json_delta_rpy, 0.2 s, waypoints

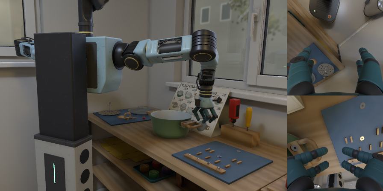R 331 -481 128, 0 0 -100, -72 -69 0, 28, tips 19 -22 109, 19 22 109, -19 22 109, -19 -22 109. L 349 286 289, -1 0 -100, -30 95 0, 112, tips 19 66 131, 19 -66 131, -19 -66 131, -19 66 131. Base. Camera -799 -678 446, 89 42 -16, 42 -91 1

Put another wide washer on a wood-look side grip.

{"right": {"position": {"x": -25.6, "y": -24.4, "z": -19.6}, "rotation": {"roll": 0.0, "pitch": 0.1, "yaw": -26.0}, "thumb": {"thumb_x": 0.0, "thumb_y": -0.7, "thumb_z": 0.0}, "index": {"index_x": 0.0, "index_y": 0.1, "index_z": -0.1}, "middle": {"middle_x": 0.0, "middle_y": 0.4, "middle_z": -0.1}, "ring": {"ring_x": 0.0, "ring_y": -0.1, "ring_z": -0.1}}, "left": {"position": {"x": 0.1, "y": -0.1, "z": 0.0}}, "base": {"forward": 0.0, "left": 0.1, "turn_left": 0.0}}
